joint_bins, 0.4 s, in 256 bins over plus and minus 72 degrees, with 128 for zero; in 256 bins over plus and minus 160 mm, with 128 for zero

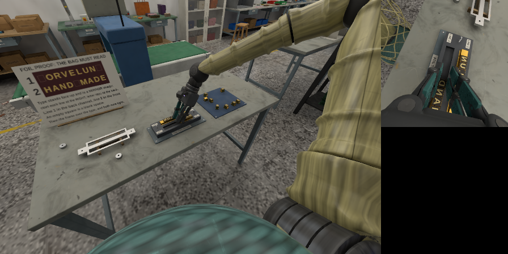R joints 138 41 29 115 -29 -44 -78, 645 -165 65, -10 48 -87, 98 20 0, 19. Torso joints 511. Base. Camera 126 -29 541, 65 -25 -72, -36 -93 0

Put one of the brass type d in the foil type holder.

128 128 128 128 128 128 128 1 128 128 128 128
